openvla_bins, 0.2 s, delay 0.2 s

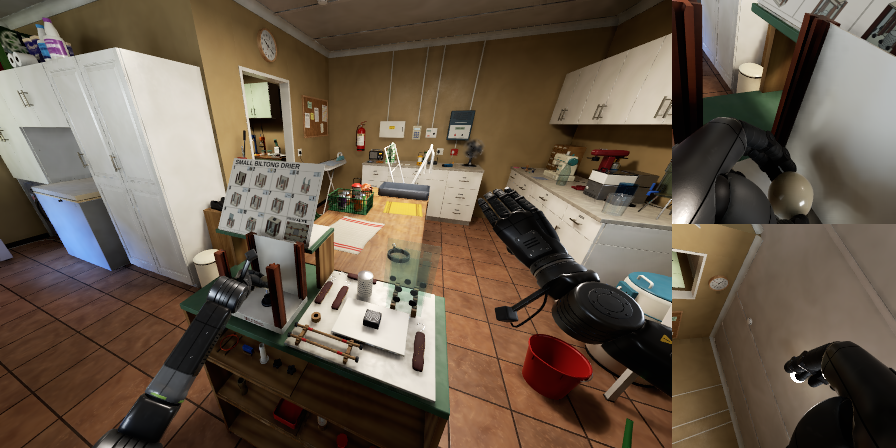R 367 -6 499, 37 -32 87, -62 -78 -2, 96, tips 15 -12 123, 21 106 124, 4 106 125, -13 107 122, -28 104 102. L -240 193 753, 48 34 81, 79 25 -56, 35, tips 15 -20 124, 24 -70 125, 6 -71 125, -10 -42 56, -22 -42 51. Base. Head 12 24. Camera 605, 0 -91 -41

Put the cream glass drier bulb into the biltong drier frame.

128 128 128 128 128 128 255 128 128 128 128 128 128 128 128 128 128 128 128 128 128 128 128 136 132 128 128 128 54 128 128 128 128 128 128 128 128 128 128 128 128 128 128 128 128 128 128 128 128
